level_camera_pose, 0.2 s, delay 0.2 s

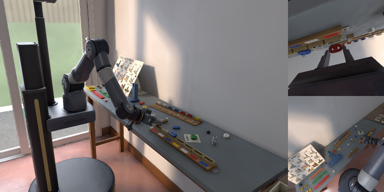R 80 507 1069, 74 47 48, -55 0 84, 43. Base. Camera 570, 1 32 95, 100 -2 0
R520627517574547548445500584043 B500500500

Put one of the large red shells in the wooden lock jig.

R520627517574547548445500584040
